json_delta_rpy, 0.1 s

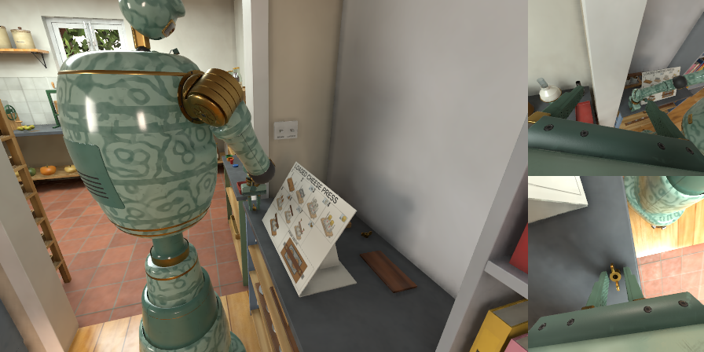R 437 -45 14, -1 -2 -100, -74 67 0, 27. L 464 301 571, 40 -80 -45, -91 -40 -10, 110. Base. Camera -392 -657 593, 77 51 -38, 55 -83 -1

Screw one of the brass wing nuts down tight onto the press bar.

{"right": {"position": {"x": 0.4, "y": 0.4, "z": -0.5}, "grip": 0.00}}
